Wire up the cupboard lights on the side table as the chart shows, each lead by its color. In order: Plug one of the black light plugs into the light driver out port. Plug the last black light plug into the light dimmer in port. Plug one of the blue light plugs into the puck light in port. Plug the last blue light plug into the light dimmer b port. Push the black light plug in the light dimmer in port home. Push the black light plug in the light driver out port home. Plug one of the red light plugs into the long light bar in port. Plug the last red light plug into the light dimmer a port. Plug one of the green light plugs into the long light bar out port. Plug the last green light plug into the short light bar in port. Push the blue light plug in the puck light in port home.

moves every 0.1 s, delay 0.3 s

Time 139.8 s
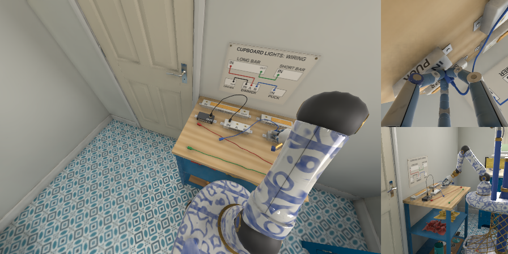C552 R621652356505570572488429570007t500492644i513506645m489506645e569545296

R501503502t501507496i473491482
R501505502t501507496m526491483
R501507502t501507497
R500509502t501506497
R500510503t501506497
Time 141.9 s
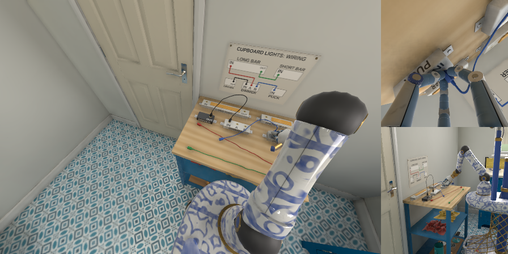C552 R621652356506570571489430570009t500492643i515506645m488506645e568545295

R500491500t500498503i502504502m501501502
R500494500t500500503m502500502
R500497500m504498500
Rm504498500
Rt500505497i492495497m506496496
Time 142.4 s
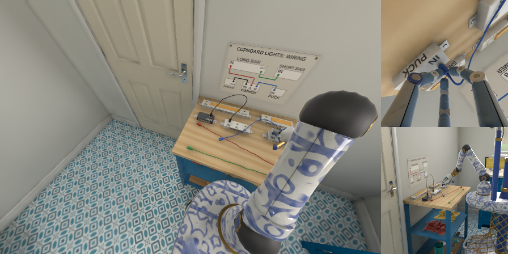C552 R621648356506570571489430570015t500489647i518510647m488507647e567543293

Rt500500499i498499500m501499500
Ri496498500m500500501
Ri498499501
Ri497498501
Ri496498500
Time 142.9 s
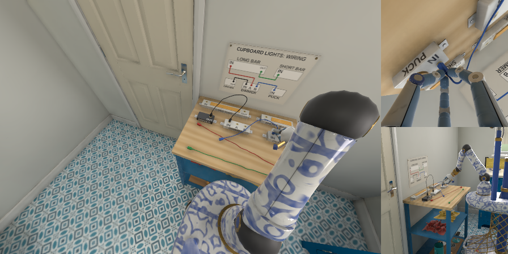C552 R621647356506570571489430570008t500491646i514509646m491505646e567543292

Ri496497500
Rt500505497i492495495m509495495
R500500499t500512494i486492490m516491489
Rt500509495i489494492m514492491
Rt500506497i492496495m510494494
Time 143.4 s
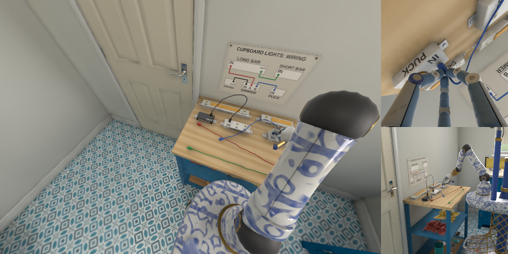C552 R621647356506570571489430570003t500491646i509505646m492504646e567543292

Rt500506497i491495495m511494493
R501501501t500507497m512493493
R501501501500499500500t500508496i489494494m513493492
R500502501i488493493m514492491
R500504501
R500505501t500497502i500500502m498501501
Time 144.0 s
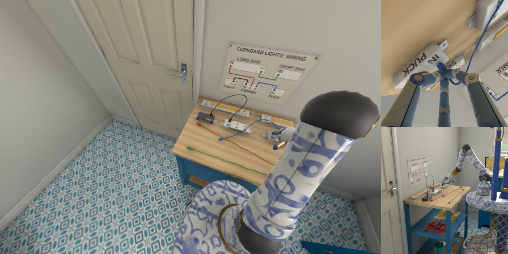C552 R622647356506570571489430570000t500494645i508505645m494503646e567543293

R501506501m497501501
R500506501i500499503m497501501
R500505501m499500500
R500506502t500499500i500496501
R501507502
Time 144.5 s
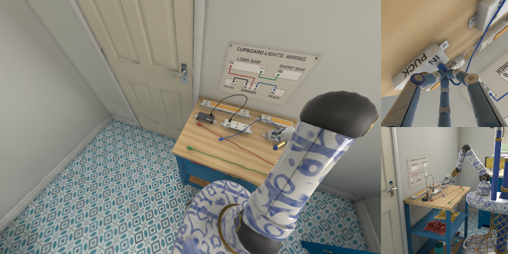C552 R622648356505570571488429570003t500492646i508507647m492505647e568543293

R501508502i501494499
Rm500498500
hold
Ri501492499m500497500
Ri501491499m500496500
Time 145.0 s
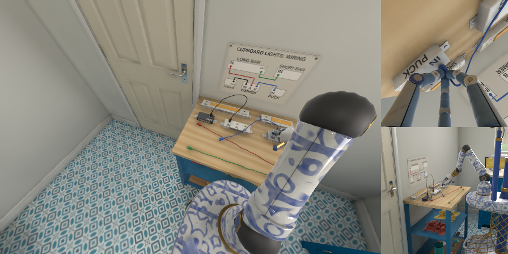C552 R622649356505569572488429569006t500491646i507509647m491507647e568544294

R500505502t500494500i507494499m494499500
R500502501t500488500i513497499m488503500
R501501501t500488500i517498499m484505500
Ri511503499m485505500
R499495497i503505500m496503500
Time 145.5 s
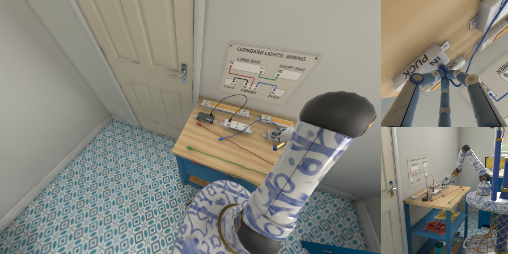C552 R622649356505570572488429570008t500488646i510507646m491506646e568544294

R497488491i498505501m502501500
R491479486500500501500
R483472483499501503500
R476472485495503508500t500495500i503503500m497503500
R470476490490506516500i504503500
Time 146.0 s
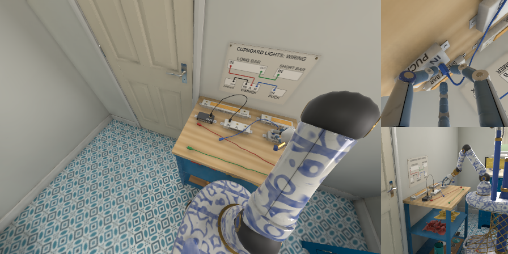C552 R621646353505570571488430570031t500477646i521510646m478511646e565540289

R470482496485509521500
R470487499483510522500t500498500
R471491502482511522500
R471494504482512522500e489504513
R472496505481512521500e490507520
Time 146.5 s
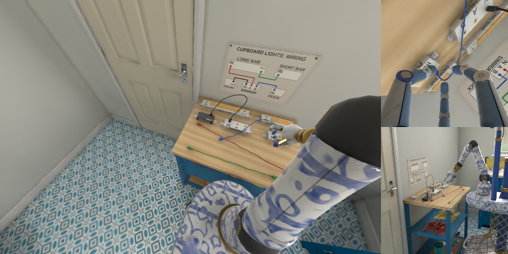C552 R607634348495580560511441580039t500473646i524514647m476514646e556532276

R472498506480512519500
R473499506479513518500
R472501507479513518500
R472502507479512517500
R472504508478512516500
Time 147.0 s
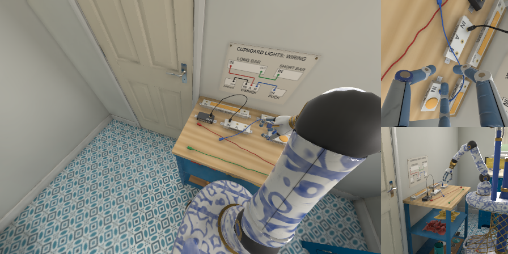C552 R592631349475590535545479587040t500472646i524514647m476514646e551535285

R472505508478513515500
R473507509477513514500
R473508508477512513500
R473510509476511512500e498527532
R472513508476511511500e498529531
